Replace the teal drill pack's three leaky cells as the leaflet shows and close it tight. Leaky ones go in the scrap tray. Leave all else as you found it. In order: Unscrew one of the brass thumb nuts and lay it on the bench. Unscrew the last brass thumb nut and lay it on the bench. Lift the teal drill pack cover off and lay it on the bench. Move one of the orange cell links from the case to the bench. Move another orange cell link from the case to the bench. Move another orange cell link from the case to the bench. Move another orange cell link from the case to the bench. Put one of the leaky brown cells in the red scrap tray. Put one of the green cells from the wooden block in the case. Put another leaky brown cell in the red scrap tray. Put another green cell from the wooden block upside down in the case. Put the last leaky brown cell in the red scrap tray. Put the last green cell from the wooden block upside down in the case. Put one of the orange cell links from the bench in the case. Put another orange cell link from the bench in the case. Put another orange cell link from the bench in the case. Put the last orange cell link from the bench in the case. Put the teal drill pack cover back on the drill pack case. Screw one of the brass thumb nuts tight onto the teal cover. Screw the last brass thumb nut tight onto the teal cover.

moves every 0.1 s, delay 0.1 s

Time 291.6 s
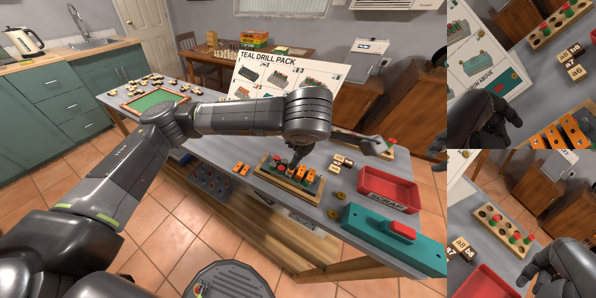C547 R611570298500600500548500588014t515526624i515566625m506544575r490540566l479539560e630535204 L550589317500600500441500419039t515491624i514417625m506457574r490460566l479461560e463560324 E518540

L499517499
L498518500
L498518499
L499514499
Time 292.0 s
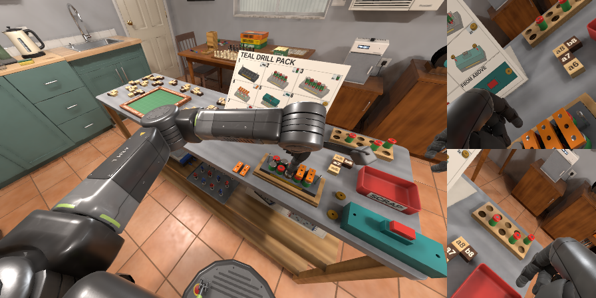C547 R611570298500600500548500588014t515526624i515566625m506544575r490540566l479539560e630535204 L550595317500600500441500419039t515491624i514417625m506457574r490460566l479461560e462563324 E518540

L499508499
hold
hold
hold
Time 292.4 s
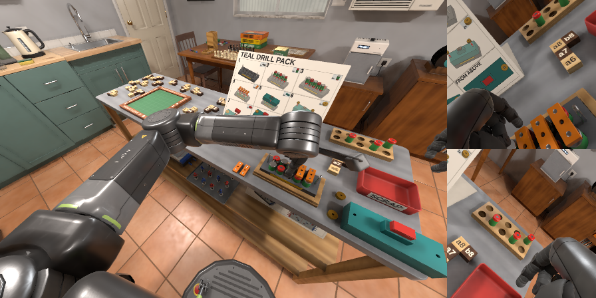C547 R611570298500600500548500588014t515526624i515566625m506544575r490540566l479539560e630535204 L550599317500600500441500419039t515491624i514417625m506457574r490460566l479461560e461565324 E518540

Lt500495500i500505500
hold
Li500505500
Lt500496500i500505500
Li500505500
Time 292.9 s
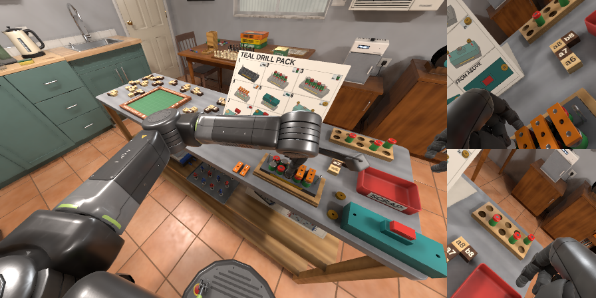C547 R611570298500600500548500588014t515526624i515566625m506544575r490540566l479539560e630535204 L550598317500600500441500419032t515486624i514422625m506457574r490460566l479461560e461565324 E518540

Lt500496500i500501500
Lt501496500
Lt501497499i501505499
Lt501491499i502513498m500500498r500500498l500499498
Lt501484497i502520496m500500497r500500497l500500497
Lt501482497i502520496m500500497
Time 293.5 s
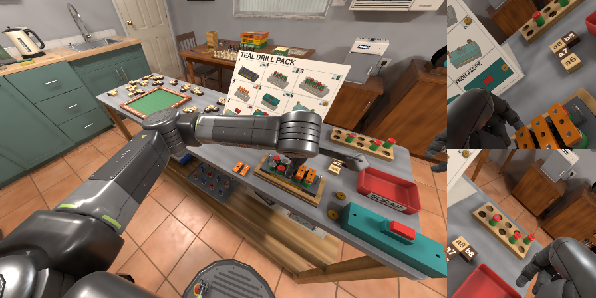C547 R611570298500600500548500588014t515526624i515566625m506544575r490540566l479539560e630535204 L550599317500600500441500419027t515483624i515424625m506457573r491459565l479461559e461565324 E518540

Lt501481497i502520496m500500497r499500497l501500497
Lm500500497r499500497
Lm500500497l501499498
Lm500500497r500499497l500500498
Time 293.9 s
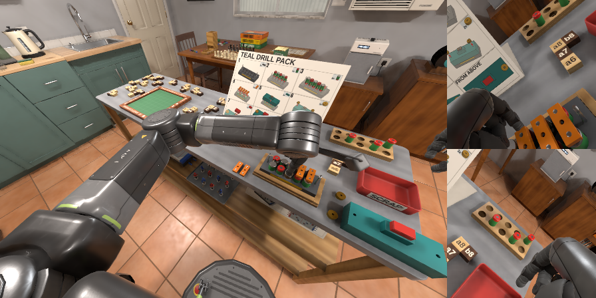C547 R611570298500600500548500588014t515526624i515566625m506544575r490540566l479539560e630535204 L550598317500600500441500419026t515482624i515425625m506457569r490460561l479460555e461565324 E518540

L499497499
L499492499m500500497r500499497l500500498
L499486499
L499480500m500500497r500499498l500499498
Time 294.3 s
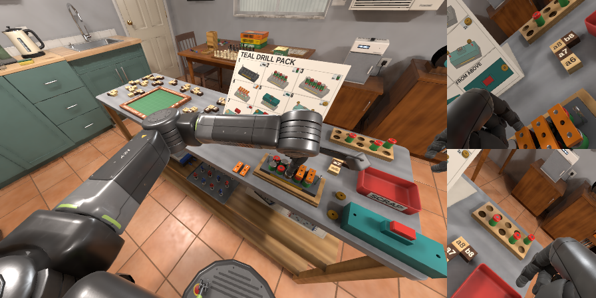C547 R611570298500600500548500588014t515526624i515566625m506544575r490540566l479539560e630535204 L550597317500600500441500419027t515482625i515425625m506457566r490459558l479460553e462565324 E518540

L498479500
L496476501
L491476502m500499499r500499499l500499499
L481477506
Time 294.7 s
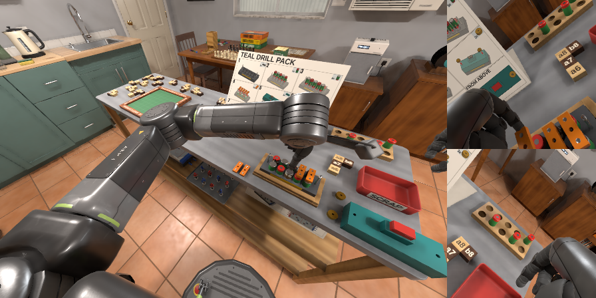C547 R611570298500600500548500588014t515526624i515566625m506544575r490540566l479539560e630535204 L550589317500600500441500419027t515482625i515425625m506457564r490458557l478459551e462561324 E518540

L470481509e472490505
L457488513
L448496517
L444505518
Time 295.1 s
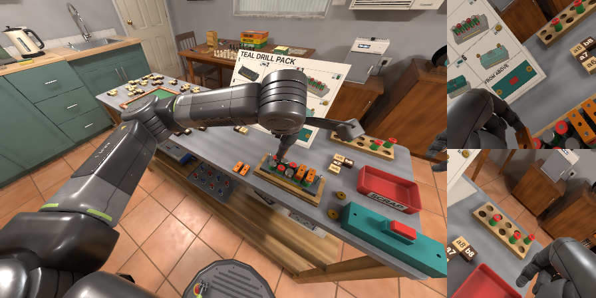C547 R611570297500600500548500588014t515526624i515566625m506544575r490540566l479539560e630535204 L535583322500600500441500419027t515482625i515426625m506456563r490457556l478459551e447558326 E518540

L445512518
L447519517
L448524517e440515486
L454531515
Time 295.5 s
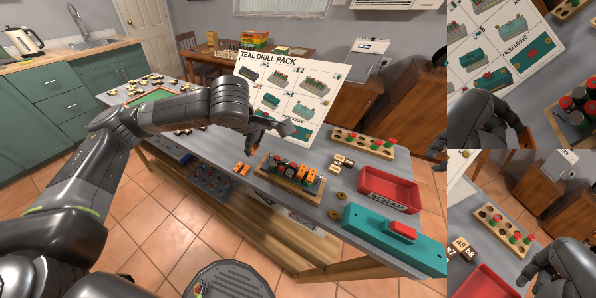C547 R611570297500600500548500588014t515526624i515566625m506544575r490540566l479539560e630535204 L516590329500600500441500419025t515482625i515427625m506456563r490457556l478459551e425564323 E518540

L461535512
L473537508
L484533505
L493527501
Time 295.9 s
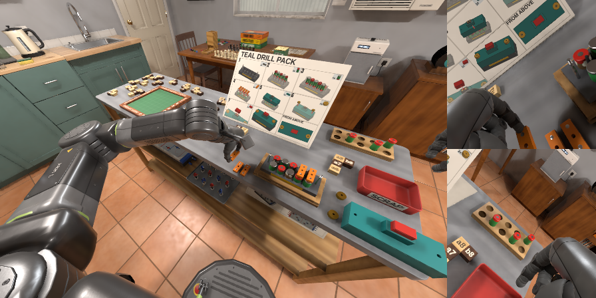C547 R611570298500600500548500588014t515526624i515566625m506544575r490540566l479539560e631535204 L505602333500600500441500419025t515482625i515427625m506456563r490457556l478459551e414569318 E518540

L497522500
L499518499
L500514499
L499509499
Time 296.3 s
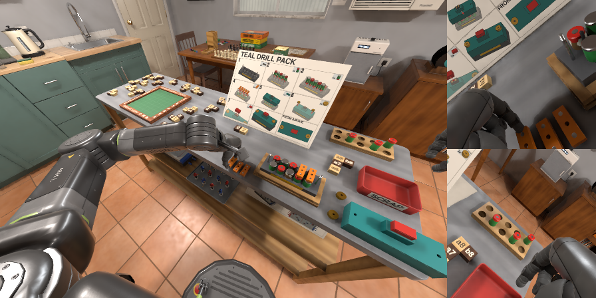C547 R611570298500600500548500588014t515526624i515566625m506544575r490540566l479539560e630535204 L504611334500600500441500419025t515482625i515427625m506456563r490457556l478459551e411574316 E518540

Lt501487498i501511498m500499499
hold
Li502512497m500499500
Li502514497
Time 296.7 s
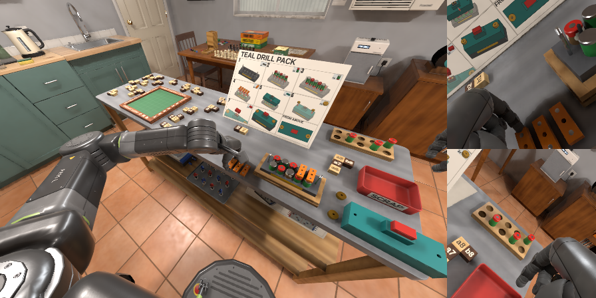C547 R611570298500600500548500588014t515526624i515566625m506544575r490540566l479539560e630535204 L504612334500600500441500419027t515482625i515426625m506455562r490457556l478459551e410575316 E518540

Lt501493499i501507499
Lt500499500i499500500
L500498500t500501500i500499500
Lt500501500i500499500
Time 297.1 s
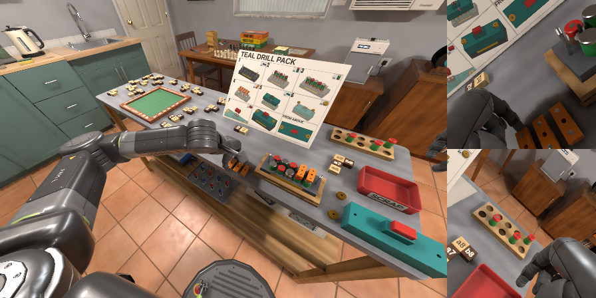C547 R611570298500600500548500588014t515526624i515566625m506544575r490540566l479539560e630535204 L504612333500600500441500419030t515484625i514424625m506455563r490457556l478459551e410575316 E518540

Lt500501500i500499500
L499499499t500502500i500498500
Lt500507500i500492500m500501504r500500503l500500502
Lt500506500i500493500m500502507r500501504l500501503
